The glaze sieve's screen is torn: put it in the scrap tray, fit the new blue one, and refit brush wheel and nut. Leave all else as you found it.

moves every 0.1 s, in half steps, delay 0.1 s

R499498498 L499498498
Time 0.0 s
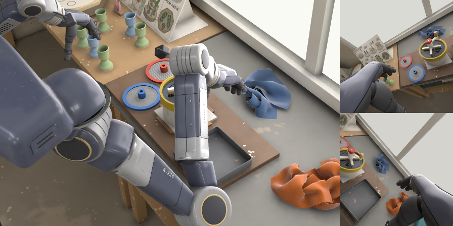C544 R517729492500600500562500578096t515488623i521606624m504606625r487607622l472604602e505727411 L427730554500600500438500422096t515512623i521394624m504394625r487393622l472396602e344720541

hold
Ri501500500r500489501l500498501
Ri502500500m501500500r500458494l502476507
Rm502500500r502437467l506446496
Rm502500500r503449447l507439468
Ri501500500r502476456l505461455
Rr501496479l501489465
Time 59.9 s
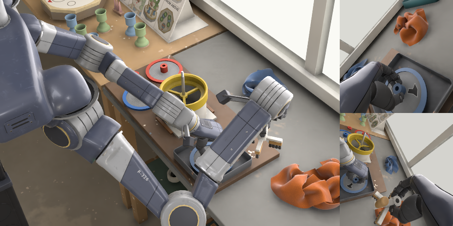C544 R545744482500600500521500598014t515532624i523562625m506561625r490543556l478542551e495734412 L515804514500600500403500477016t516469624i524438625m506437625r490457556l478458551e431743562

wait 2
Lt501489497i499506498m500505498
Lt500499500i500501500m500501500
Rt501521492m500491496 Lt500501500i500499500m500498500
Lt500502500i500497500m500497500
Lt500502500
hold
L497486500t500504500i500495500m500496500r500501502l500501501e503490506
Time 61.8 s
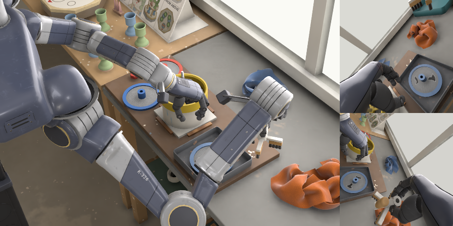C544 R545744482500600500521500598014t514532624i523562625m506561625r490543556l478542551e495734412 L499773527501600500403501477030t515476624i524431625m506430625r490460565l479461559e420738579

L431498586e399506544
L432500587e394502537
L432500587e393496530
L435500590e392490524
L438500590e395482518
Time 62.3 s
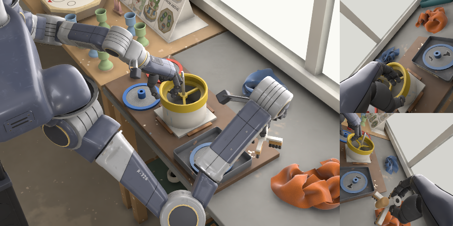C544 R545744482500600500521500598014t514532624i523562625m506561625r490543556l478542551e495734412 L479773553500600500403500477030t515476624i524431625m506430625r490460566l479461560e385739592

L440504591e399478511
L442508591e404474502
L448520588e412478493
L453542582e427486485
L462566566e447498482
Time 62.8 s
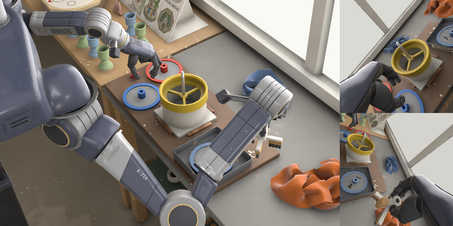C544 R545744482500600500521500598014t514532624i523562625m506561625r490543556l478542551e495733412 L463777578500600500403500477030t515476624i524431625m506430625r490460566l479461560e360733591

L477582544e471510479
Rt503521492i499487495 L489578525
L495558514
L497534506
L497514500
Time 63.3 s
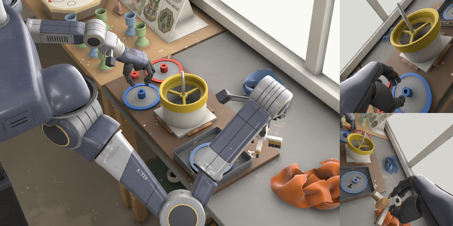C544 R545744482500600500521500598014t514532624i524562625m506561625r490543556l478542551e495733412 L459794587500600500403500477030t515476624i524431625m506430625r490460566l479461560e355736587

hold
L499498499
hold
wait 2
L500498500
hold
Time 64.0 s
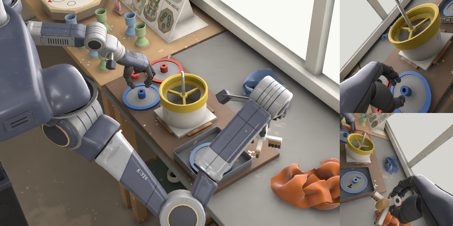C544 R545744482500600500521500598014t514532624i524562625m506561625r490543556l478542551e495733412 L459796588500600500403500477030t515476624i524431625m506430625r490460566l479461560e356737586

hold
L499500499
hold
L499502499
L498518496
Rt504521493i497487496 L500536494t500497500i500504500m500503500
L498538496t500496500i500505500m500509500
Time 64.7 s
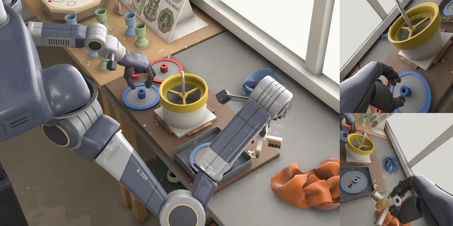C544 R545744482500600500521500598014t514532624i524562625m506561625r490543556l478542551e495733412 L459798587500600500403500477030t515476624i524431625m506430625r490460566l479461560e356737586

L499530499t500496500i500505500m500504500
L497516500t500496500i500505500m500504500
Lt500499500i500505500m500498500
Lt500493499i500504499m500504499r500500499l500500499
Lt501484495i499507497m500508497r500500497l501500497
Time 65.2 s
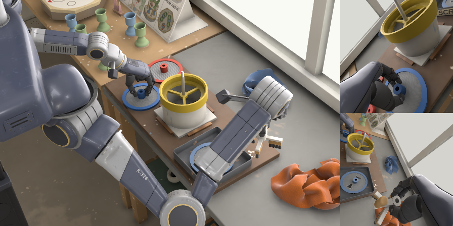C544 R545744482500600500521500598014t515531624i523562625m506561625r490543556l478542551e495733412 L460804587500600500403500477021t515472624i524437626m506436625r490460566l479461560e356740584

L499496499
L499480499t501490497i499504498m500504498r500500497l501499497
L499460499t501489497i499506498m499505498r500500497l501499497
L497436500t501487496i498508498m499507498
L499416501t502485496r500500497l500500498
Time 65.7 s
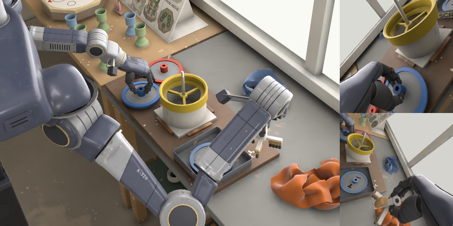C544 R545744482500600500521500598014t515531624i523562625m506561625r490543556l478542551e495733412 L459799587500600500403500477018t515470624i524437625m506437625r490460561l479460555e356738586

L499404499t502483494i498509497m500508497l500500498e502460534
L500400497t502481493i499510496m500509496r500499497l500500498e506456535
L504398496t502480493l500499498e515456535
L511398491i498511497m500510496e523456537
L523404483r499499499e543460539
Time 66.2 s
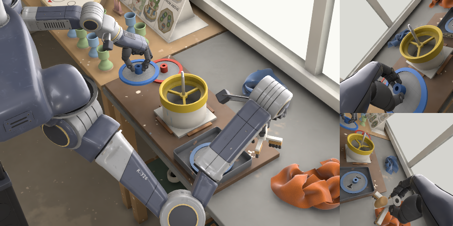C544 R545744482500600500521500598014t515531624i523562625m506561625r490543556l478542551e495733412 L460772586500600500403500477016t516469623i524438625m506438625r490459557l479460552e358726595

L538414473e564462539
L556434459l500499499e585470537
L570456450r500499499e602478527
L579480445e609486517
L583494443e612492504
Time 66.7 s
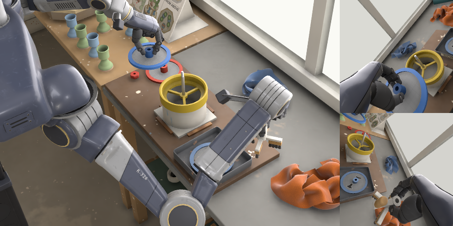C544 R545744482500600500521500598014t515531624i523562625m506561625r490543556l478542551e495733412 L473754578500600500403500478016t516469624i524437625m506438625r490458557l478458551e376719602

L579502445e605496495
Rt502522493m500492497 L570504450e591496488
L552506460
L534506474
L515504489
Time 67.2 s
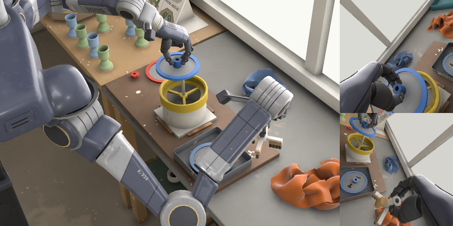C544 R545744482500600500521500598014t515532624i523562625m506561625r490543556l478542551e495734412 L494755563499600500403499477016t516469624i524437625m506438625r490458556l478458551e404718600

hold
hold
hold
hold
Lt500480493r500499500
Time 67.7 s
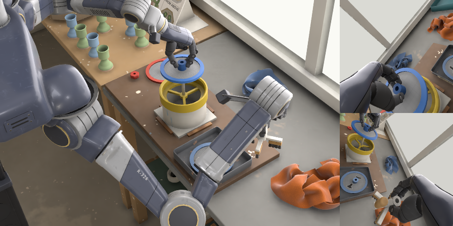C544 R545744482500600500521500598014t515532624i523562625m506561625r490543556l478542551e495734412 L495756563500600500403500477016t516469624i524437625m506438625r490458556l478458551e404718600

hold
hold
hold
L496508502503500497500
L496516502504500496500
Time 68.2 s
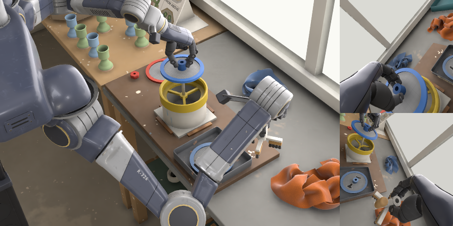C544 R545744482500600500521500598014t515532624i523562625m506561625r490543556l478542551e495734412 L495757563500600501403501477016t515469623i524438625m506438625r490457556l478458551e404719600

L497516500503500494500
L497512500
L496506499500500500500
hold
hold
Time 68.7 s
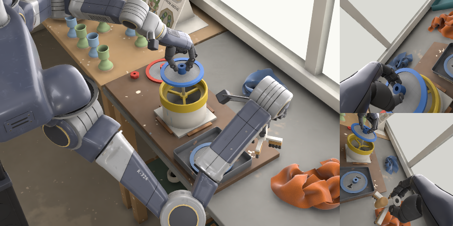C544 R545744482500600500521500598014t515532624i523562625m506561625r490543556l478542551e495734412 L495760563502600502403503477016t515469623i524438625m506438625r490457556l478458551e402721599

hold
L497516500
L497536500e494514495
L497554500e491522492
L497564500t502481493m500510495e489530488
L497566500e491532486
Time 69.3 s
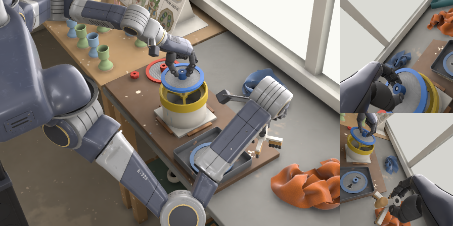C544 R545744482500600500521500598014t515532624i523562625m506561625r490543556l478542551e495733412 L495769563502600502403503477016t515469623i524438625m506438625r490457556l478458551e400726597

L497558500e492528488
L497544500e495520490
L497528500
L497512500
L497502500
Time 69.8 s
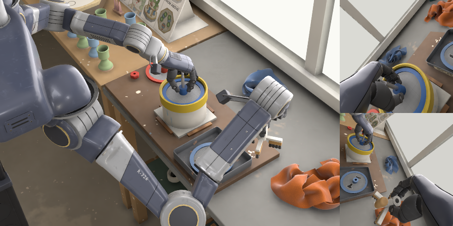C544 R545744482500600500521500598014t515532624i523562625m506561625r490543556l478542551e495734412 L495781563502600502403503477017t515469623i524438625m506438625r490457556l478458551e399731595

hold
R497498500
R494498503 Lt501485496i499508497m500508497
R485498519 Lt500495499i500503499m500503499
R472498540 L497496500t500501500i500499500m500499500
R458498565 L497478500t500502500i500498500m500498500
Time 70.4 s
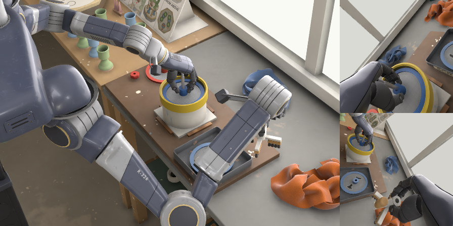C544 R543744485500600500521500598014t515532624i523562625m506561625r490543556l478542551e495734414 L495781563502600502403503477018t515470624i524437625m506438625r490457556l478458551e399731595

R449498581 L497452500t500503500i499497500m500497500
R444496586e518500537 L497424500t500504500i499496500m500496500
R442498588e519496539 L496408502t500507500i500491500m500492500r500501502l500502504
R442498588e519496547 L484412515500494500500i500493500m500493500r500502506l500501503
R442498588e521494554 L469426531500484500500r500501504l501502506
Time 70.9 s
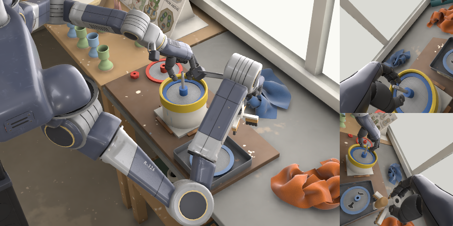C544 R531744505500600500521500598014t515532624i523562625m506561625r490543556l478542551e499735422 L495766564503600502403503477028t515475624i523432625m506432625r490457557l478459552e401724598

R441498589e521492557 L450460555499474501500l501501504
R441498589 L436494574499466501500m500499500r500500502l500500503e434502511
R442498588 L429510582499464501500l500500502e425508505
R442498588 L428512580499464501500r500500502l500500502e425512500
R444498586 L430514577499464501500t500501501r500500502e427514494
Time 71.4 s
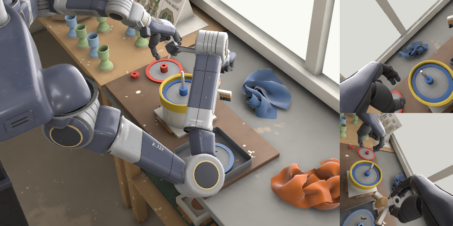C544 R516744530500600499521500598014t515532624i523562625m506561625r490543556l478542551e504732438 L481758580502600502411502454037t515479624i523427625m506427625r490459562l478460558e387721601

R444498586 L430516577499464501500r500500502e431514489
R444498586 L435524576500464500500e435516485
R445500585 L436538571500466500500r500501501e441520479
R453516573 L441554565499468501500r500501501e448524474
R463532556 L448566558499472501500r500501501
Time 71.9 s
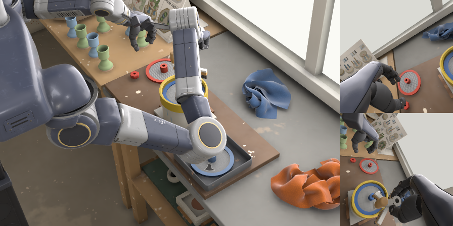C544 R500744555500600499521501598014t515532624i523562625m506561625r490543556l478542551e506727460 L463765601501600501432501427038t515480625i523427625m506427625r490459565l478461559e367726598

R479538529 L460580545501478501500
R492536506 L469590531501484501500e480536468
R501522496 L480594519501490501500e489532474
R501506496 L488590511500494500500e497532476
L494570503e502526480
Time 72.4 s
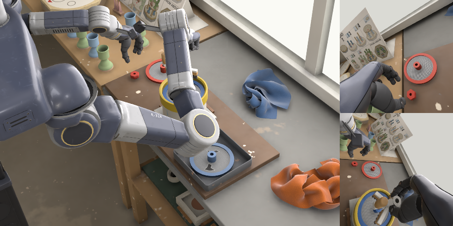C544 R495753563500600500521500598014t515532624i523562625m506561625r490543556l478542551e502730465 L452790613500600500448500415038t515480625i523427625m506427625r490460566l478461559e359737588

L497546500e505518486
L499522499e505508494
L498506496
Rt501521492i498486494m500492497
hold
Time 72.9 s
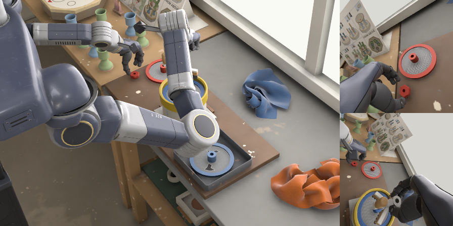C544 R495753563500600500521500598014t515532624i523562625m506561625r490543556l478542551e502730465 L452799614500600500448500414038t515480625i523427625m506427625r490460566l478461559e359739586

hold
hold
R501498496 L501496499
R503498494t504522492
hold
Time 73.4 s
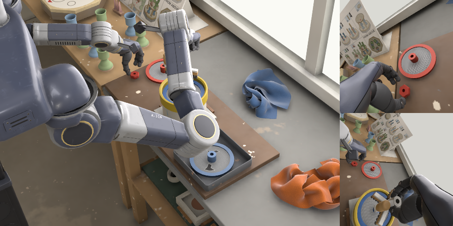C544 R495753563500600500521500598014t513531624i524561624m506561625r490543556l478542551e502730465 L452799614500600500448500414038t515480625i523427625m506427625r490460566l478461559e359739586

hold
hold
R497508500500500497500 L500516494
R496514502500500494500 L500532494t500495500i500504500m500503500
R496516502500500494500 L500534497t500494500i500510500m500510500
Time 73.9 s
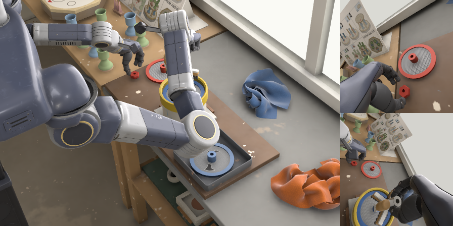C544 R495754563501600500521500598014t513531624i524561624m506561625r490543556l478542551e502730465 L452802613500600500448500414038t515480625i523427625m506427625r490460566l478461559e360741585

R499512499t505522492 L500526497t500494500i500505500
R500508497 L500514497t500495500i500505500m500504500
Lt501495499
Lt501487496i499506498m500503498r500500498l501500499
Lt502482494i499508497m500507497r500500497l501500497
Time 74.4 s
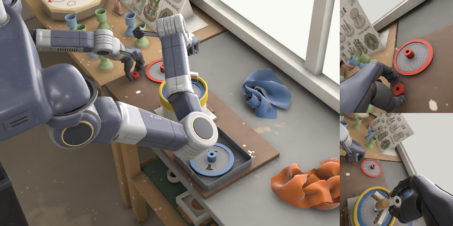C544 R495757563503600500521500598014t515531624i524561625m506561625r490543556l478542551e501731465 L452807613500600500448500414026t515475625i524434626m506434625r490460566l478461559e360742583

R500500497 L499496499t502484495i499509497
R500516497 L499482499501496501500t501484496i499510498m500507498r500500497
R498536496 L500468497501492501500t501485496r500500497l500500498e506494508
R498552496 L500456497500482500500l500500498e510496509
R500556497 L499450499500474500500r500500497l500499498e517502505
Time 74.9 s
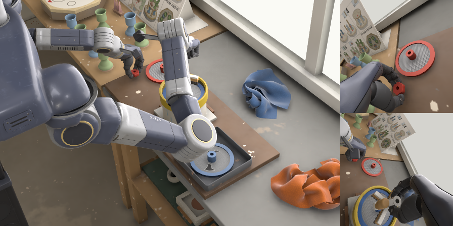C544 R495762563503600499521500598014t515531624i524561625m506561625r490543556l478542551e500735463 L452802613500600500452500412023t515473624i524434626m506435625r490460561l479461555e361742584

R499546499 L500448497500470500500e523504504
R497530497 L500450497500470500500t502482495i498511497m500508497r500499497l500499498e527504508
R497514497 L500460497500476500500t502480494i498512496m499509496l500499498e525502509
R497504497 L500472497500486500500t502477493i498514496m499510496l500499498
L499486499501494501500t502481494i498512496m500508497r499499499l500499498
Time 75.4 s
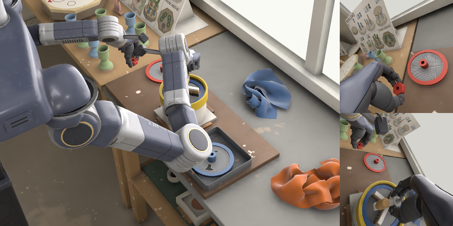C544 R495772563503600500521500598014t515531624i524561624m506561625r490543556l478542551e498738462 L452790613500600500475500403023t515473624i524434625m506435624r490459557l478459552e366743586

Lt502484496i499510497m500506498
L499498499r499499499
L500498497500500500500r500498499
Rt503517495i498490497m500494498
Rt501506498i499497499m500498499
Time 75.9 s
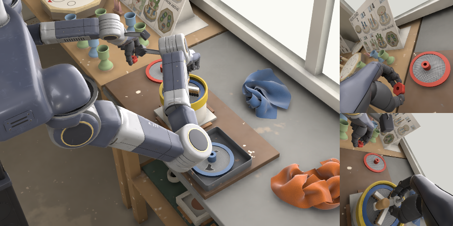C544 R495772563503600500521500598016t514531624i524562625m507562625r490543556l478542551e498738462 L452789613500600500477500403023t515473624i524435625m506435625r490457556l478458551e367743586

Rt500499500i500501500m500501500
Rt500498500i500502500m500502500
Rt500498500i500502500m500502500
hold
L499494499
Ri500499500 L499474499
R500494497t501496500i500502500m500505500r500499501l500500501 L500448497500498500500
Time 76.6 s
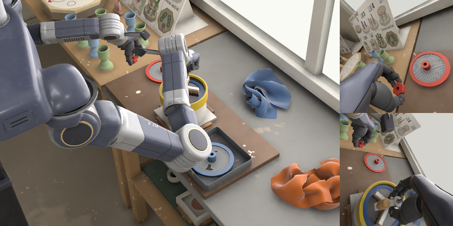C544 R495772563503600499521500598021t514528624i524565625m507564625r490543556l478542551e498738462 L452788613500600500477500403023t515473624i524435625m506435625r490457556l478458551e367742586

R500476497i500504500m500506500r500498504l501498503 L504422493500496500500e518478525
R500454497m500504500r500499503l500499503 L509404484500494500500e531470534
R501428496r500498506l501498505 L520400472500492500500t502483495e551468536
R504412490t500496500i500505501m500504500r500499504l500499503 L532406462500492500500t502480494i498512496m500508497e570468533
R511422461t500495500i500506500m500505500r500500504 L545420447500492500500t502478493i498513496m500509497e586468527
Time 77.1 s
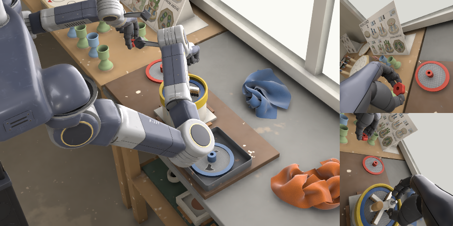C544 R495760563503600500521500598029t515524624i524568625m507569625r490541561l478540556e501732464 L455765610500600500482500402023t515473624i524435625m506435625r490457556l478458551e378735594

R520444430i500505500r500500502l500500502 L555436433500492500500t502477493e601472516
R528466409r500500502 L562458422500492500500e608478503
R532482399500500503500r500500502 L568476416500494500500e607452507
R531488396r500500502l501500502 L569490414500494500500e601428510
R530488398 L569498417500494500500e602428498
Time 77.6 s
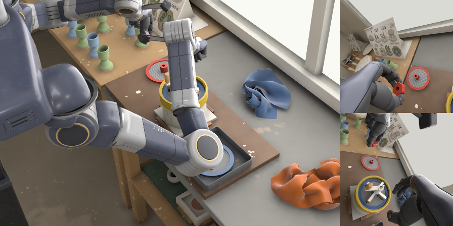C544 R502749542503600500521499598039t515520624i524574625m507574625r490541565l478539558e503734445 L472753590500600500489500401022t515473624i524435625m506436625r490457556l478458551e406723597

R529488399r500499501 L568504419500494500500e599444479
R530488398499500501500 L566504417500494500500e597456464
R532488399 L565504419499496499500e591466453
R532488399 L560506427499496499500e578464452
R530488398499500501500 L540514450e553466465
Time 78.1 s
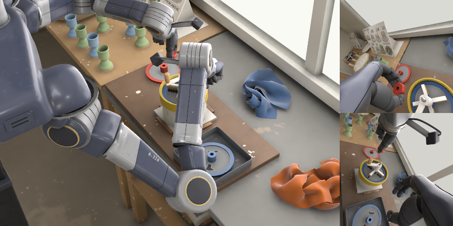C544 R511745514502600500521499598039t515520624i524574625m507574625r490540566l479539560e496738424 L491754568500600500494500400022t515473624i524435625m506436625r490457556l478458551e431710587

R529488399 L520522475500498500500e529478480
R528488404500500503500 L505518491499498499500e514488491
R528486404 Lt502484496i498510497m500506498e500498500
R528488407
R525488412
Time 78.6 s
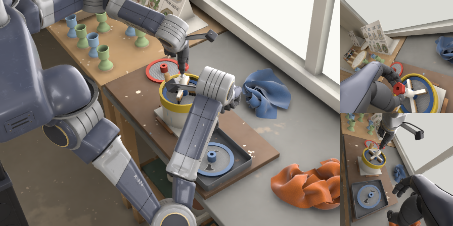C544 R519742490501600501521499598039t515520624i524574625m507574625r490540566l479539560e488740411 L496758562500600500496500400023t515473624i524435625m506436625r490457556l478458551e435707585

R519490434499500501500e487490470
R512494457
R504498477
R500498494
hold
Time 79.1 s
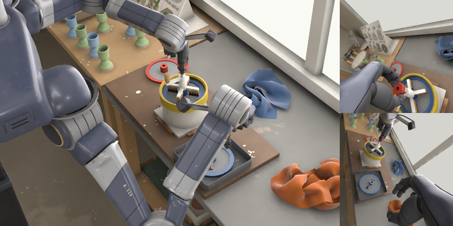C544 R524741473500600501521499598039t515520624i524574625m507574625r490540566l479539560e483739403 L496758562500600500496500400023t515473624i524435625m506436625r490457556l478458551e435707585

hold
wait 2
R496498502 L496500502
R494498503
hold
hold
